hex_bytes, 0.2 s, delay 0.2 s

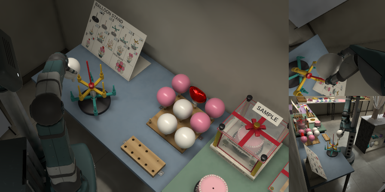R -342 1229 1040, 37 87 32, -66 1 75, 81, tips 14 0 125, 22 97 127, 4 95 126. Base. Camera 1597, 1 82 58, 100 -1 0

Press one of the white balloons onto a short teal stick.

9198749BC7E87FE7F3504800800800800800800800800800800800800
